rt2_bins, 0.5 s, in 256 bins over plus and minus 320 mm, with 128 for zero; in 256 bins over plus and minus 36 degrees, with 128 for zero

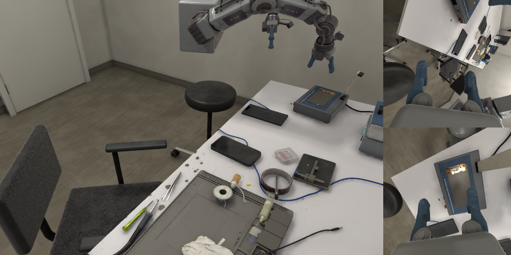R 516 -164 173, 14 25 -96, 87 -49 0, 72. L 316 25 201, 6 -71 -71, -8 -71 70, 72. Base. Camera 265 -1338 629, -19 80 -57, 97 23 -1

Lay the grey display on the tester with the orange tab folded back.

1 128 128 128 128 128 128 0 128 128 128 128 128 128 0 128 128 128
